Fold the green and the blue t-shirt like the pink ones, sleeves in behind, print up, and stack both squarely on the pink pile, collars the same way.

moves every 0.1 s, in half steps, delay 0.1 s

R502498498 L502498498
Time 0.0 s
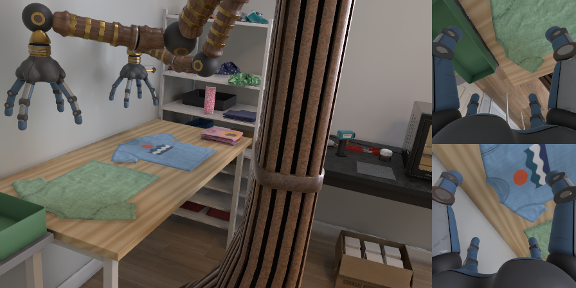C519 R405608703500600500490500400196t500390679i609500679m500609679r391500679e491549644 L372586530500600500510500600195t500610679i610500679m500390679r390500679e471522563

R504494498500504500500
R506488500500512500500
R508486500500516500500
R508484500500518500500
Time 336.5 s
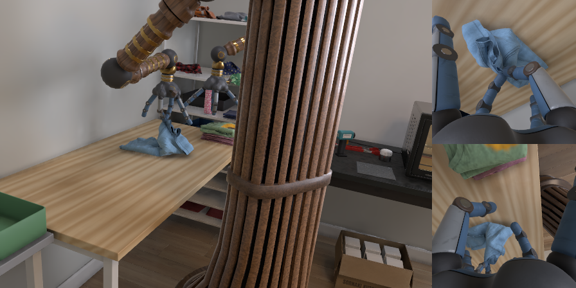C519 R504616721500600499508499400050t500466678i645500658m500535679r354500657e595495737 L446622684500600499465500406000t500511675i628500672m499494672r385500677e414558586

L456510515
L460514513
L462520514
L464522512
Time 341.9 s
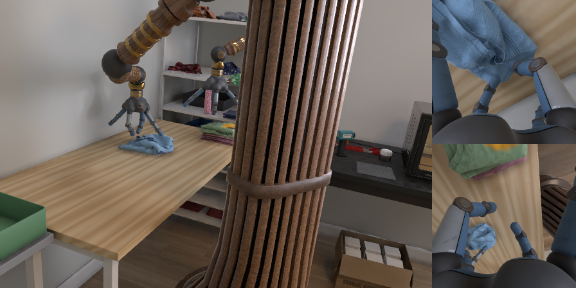C519 R504616721500600499508499400050t500466678i645500658m500535679r354500657e595495737 L410647698500600500465500406029t500524679i644500659m500476679r355500659e412552596

hold
hold
Lt500502500m500497500
Lt500502500
hold
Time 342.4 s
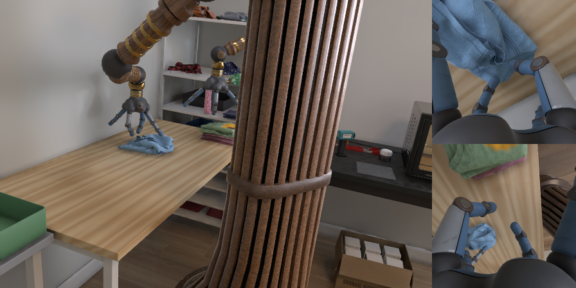C519 R504616721500600499508499400050t500466678i645500658m500535679r354500657e595495737 L410647698500600500465500406035t500528679i644500659m500473679r355500659e412552596

hold
Lt500503500m500497500
hold
hold
hold
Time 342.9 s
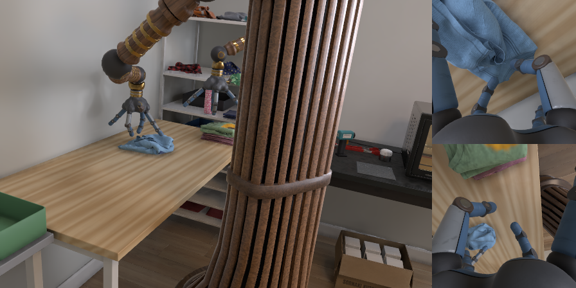C519 R504616721500600499508499400050t500466678i645500658m500535679r354500657e595495737 L410647698500600500465500406042t500531679i644500659m500469679r355500659e412552596

Lt500503500m500497500
hold
hold
hold
Lt500503500m500497500
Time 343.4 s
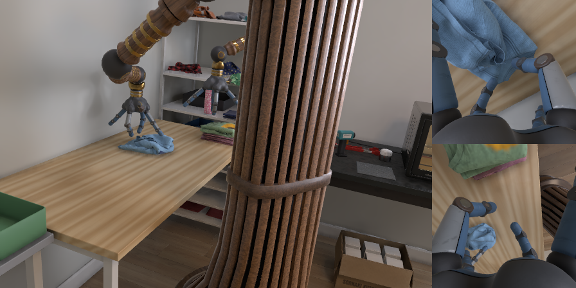C519 R504616721500600499508499400050t500466678i645500658m500535679r354500657e595495737 L410647698500600500465500406049t500535679i644500659m500466679r355500659e412552596

hold
hold
hold
L498494500500504500500t500498499i502500498m500504499r499500499
L494484502500510500500t500494498i499500500m500508497r501500501
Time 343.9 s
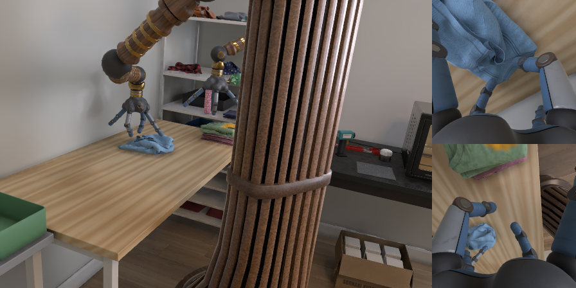C519 R504616721500600499508499400050t500466678i645500658m500535679r354500657e595495737 L410647698500600500465500406054t500537679i644500659m500463679r355500659e412552596

L490474502500514500500t500499499i502500498m500502499r499500499
L488470502500518500500t500496499i501500499m500506498r500500499
L488466502500520500500t500501501m500497501r498500498
L490462500500520500500i505500496r496500497
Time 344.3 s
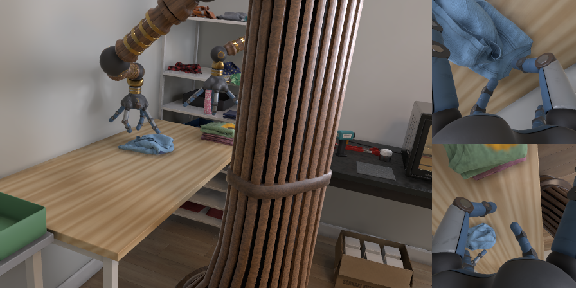C519 R504616721500600499508499400050t500466678i645500658m500535679r354500657e595495737 L408643699500600500457500410046t500534678i641500662m500468677r356500660e409549597

L494456498500522500500m500496502r495500496
L496452496500522500500e480474502
L498450494500522500500e478472502
L502450490500522500500e480474500
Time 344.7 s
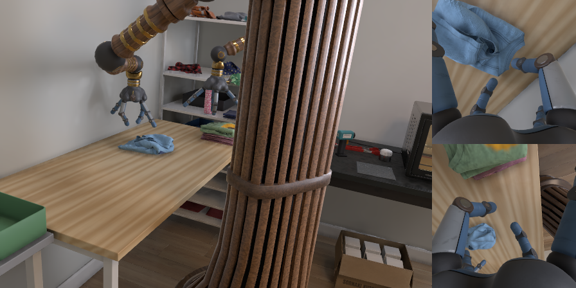C519 R504616721500600499508499400050t500466678i645500658m500535679r354500657e595495737 L406633700499600500441500419049t500534678i645500658m500465679r354500658e405545596

L504450490500522500500
L506452492500520498500
L506456492498518500500
L504458492498516500500
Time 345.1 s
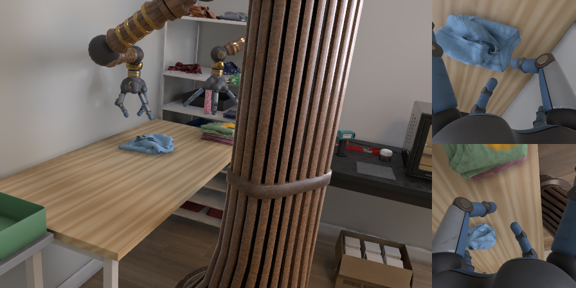C519 R504616721500600499508499400050t500466678i645500658m500535679r354500657e595495737 L406622698500600500429500430049t500534678i646500658m500465679r354500658e400540594

L504470492500512500500
hold
hold
hold
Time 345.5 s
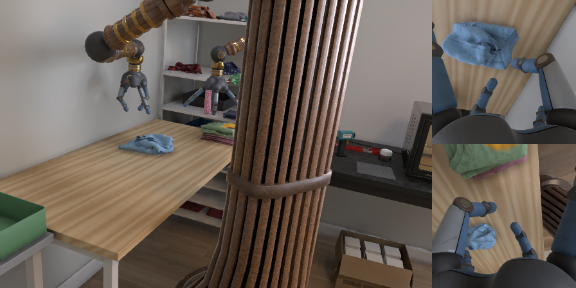C519 R504616721500600499508499400050t500466678i645500658m500535679r354500657e595495737 L407616697499600500423499437049t500534678i646500658m500465679r354500658e398537592

R492500496500506500500t500504500m500495500 L500498488t500496501m500505500
R480500494500514500500 L498496476
R474500492502516500500t500504500 L496496470t500499500m500502499
R472500492502516500500m500497499r501500501 L494498468t500495498i498500501m500508497r502500502
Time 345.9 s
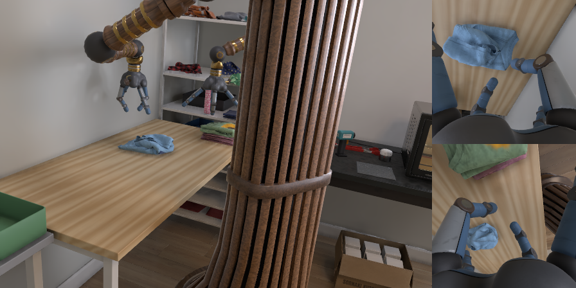C519 R502616721500600499503499400044t500468678i645500658m500532679r354500657e593496737 L407616695499600500423499437044t500532679i646500658m500468679r354500658e398538590

R470500492500518500500t500507497i496500504m500489495r505500504 L494498466t500499500i500500499m500501500r500500499
R470500492500520500500t500501500i501500500m500498499r501500500 L494498464t500499500i501500499
R470500490500522500500t500504498i497500503m500493497r503500503 L494498462e492500474
R468500490500522500500t500498502i502500498m500505503r497500498 L496498462r495500496e492498474
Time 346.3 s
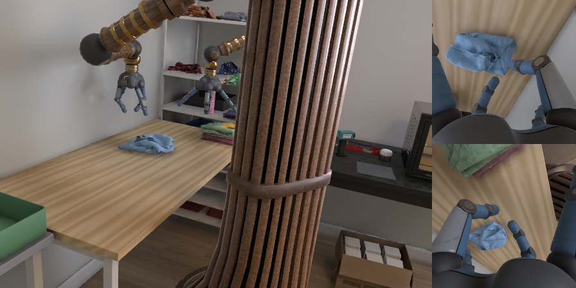C519 R495616719500600500489500401031t500474677i644500659m500524676r357500660e587499736 L405616687499600500423500437038t500529679i645500658m500471678r357500660e397539583

R466500490500522502500t500501500i501500499m500499500r499500500 L494498460r495500496
R464500492502522502500t500504499i498500502m500495498r504500503e464512496 L494496460
R464500490500522500500t500499501i503500497m500503502r499500499e462510496 L495496458
R462500488500524500500i503500497m500504502r498500498 L495498458
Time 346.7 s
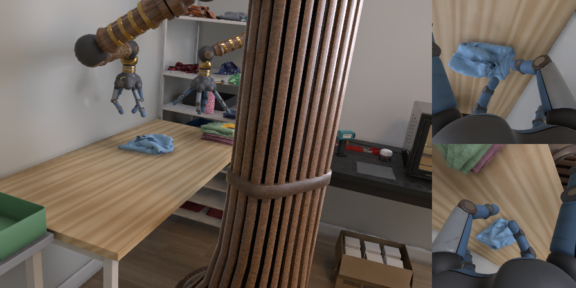C519 R488617718500600500471500404031t500474678i643500660m500524677r356500659e581502735 L404615679499600501423500437040t500530679i646500657m500470679r355500658e395540574

R460502490500526500500m500506503 L495498458
R460502488500526500500i504500496 L495498458
R460502488502524500500t500499500 L495498456
R458502487502526502500 L495496458
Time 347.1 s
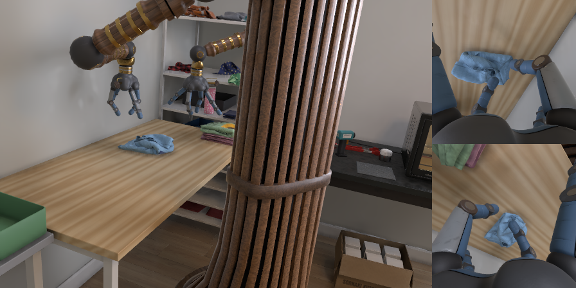C519 R478617715500600499453500412037t500472679i643500660m500528679r354500658e573506734 L402615670499600501423500437040t500530679i646500657m500470679r354500657e395541565

R458502485500526502500i504500496 L495496458
R458502485500526500500e454514485 L495498458
R458504483500528500500e454510485 L494498460
R456504483502528502500 L494498462
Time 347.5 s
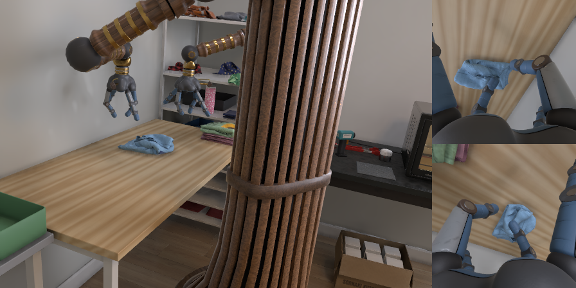C519 R469618712500600500436500423038t500471679i643500660m500528679r354500657e564509731 L400615660499600501423500437040t500530679i646500657m500470679r354500657e395541556

R456504483502526502500 L496498462
R456504483500526502500 L496496464
R456504481500528500500 L494496466
R456506481500528500500 L496498466
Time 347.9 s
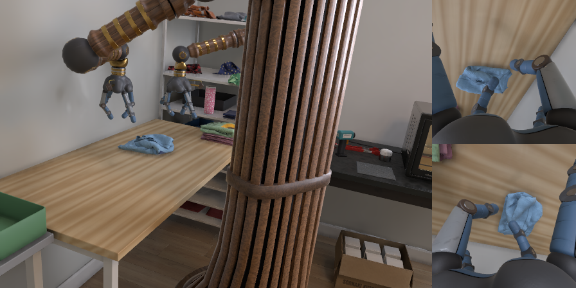C519 R458620709500600500421500438038t500471679i643500660m500528679r354500657e555513727 L398615652499600501423500437040t500530679i646500657m500470679r354500657e396541547

R458508481500528502500e454512477 L496498468
R458508481502528502500 L496498470
R460508484502526502500 L496498472
R462510484500526502500 L496498472
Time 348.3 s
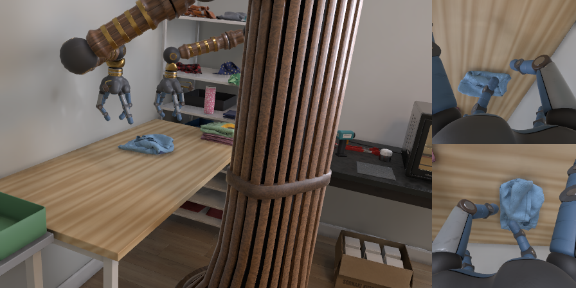C519 R449621705500600500411500455038t500471679i643500660m500528679r354500657e545516722 L397615646499600501423500437040t500530679i646500657m500470679r354500657e397540540

R462510484500526502500 L496498474
R466514484500526500500 L498498476
R468514486500526500500 L498498478
R470514488502526502500e460512472 L498498482
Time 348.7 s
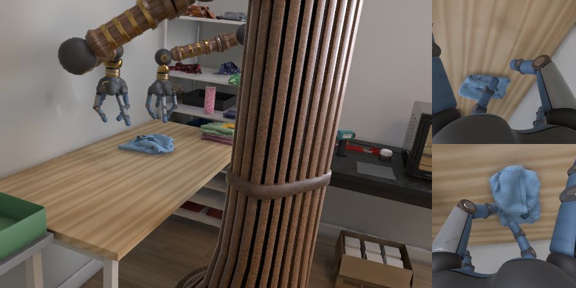C519 R439625701501600500403500477038t500471679i643500660m500528679r354500657e537519716 L396615640499600500423500437040t500530679i646500657m500470679r354500657e398540535

R472518488502526502500e464510472 L500498488
R474518490500524502500e466512472
R478518492500522502500
R480518494502522502500
